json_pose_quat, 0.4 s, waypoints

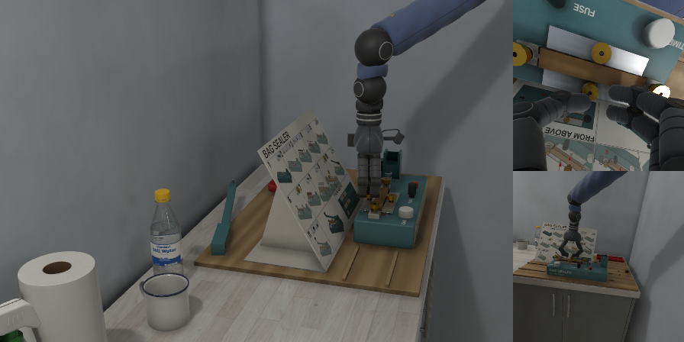R 716 -235 100, -3 5 -100, -47 88 6, 20, tips 0 -21 157, 15 21 160, -15 22 160. Base. Camera 119 1112 657, 54 -78 -32, -83 -56 -3
{"arm": {"position": [0.716, -0.235, 0.100], "rotation": [0.007, 0.241, -0.970, -0.029], "gripper": 0.020, "thumb": [0.000, -0.021, 0.157], "index": [0.015, 0.021, 0.160], "middle": [-0.015, 0.022, 0.160]}, "base": [0.000, 0.000, 0.000]}

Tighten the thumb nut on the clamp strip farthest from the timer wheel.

{"arm": {"position": [0.715, -0.248, 0.096], "rotation": [0.002, 0.241, -0.971, 0.001], "gripper": 0.024, "thumb": [0.000, -0.024, 0.160], "index": [0.015, 0.022, 0.160], "middle": [-0.015, 0.021, 0.160]}, "base": [0.000, 0.000, 0.001]}
